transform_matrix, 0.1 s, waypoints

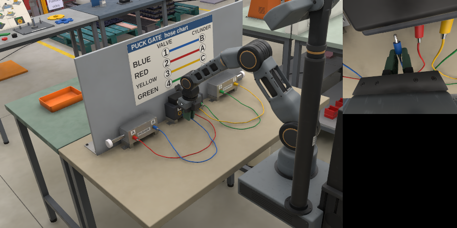R 566 83 59, 16 1 -99, 3 -100 0, 13. Base. Camera -538 1022 911, 69 -53 -50, -64 -76 -9
matrix: 0.986 0.027 0.163 0.566 0.026 -1.000 0.008 0.083 0.163 -0.004 -0.987 0.059; gripper: 0.013
base: 0.000 0.000 0.000

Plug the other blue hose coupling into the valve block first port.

matrix: 0.986 0.021 0.163 0.584 0.020 -1.000 0.007 0.083 0.163 -0.003 -0.987 0.059; gripper: 0.000
